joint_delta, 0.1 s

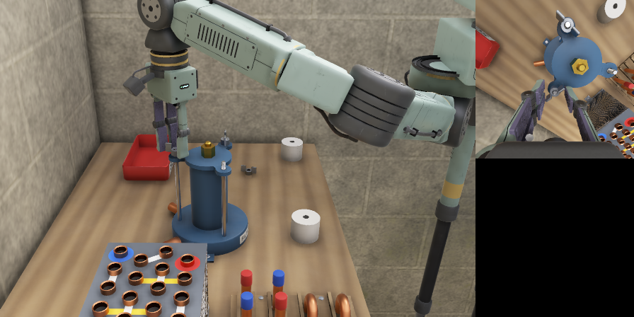R joints -61 108 75 86 -108 -106 107, 734 137 192, -1 0 -100, -68 73 0, 36. Torso joints 618. Base. Camera 564 933 568, 6 -89 -45, -100 -7 0

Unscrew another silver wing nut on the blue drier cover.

R504487486502515487792485 B500500500
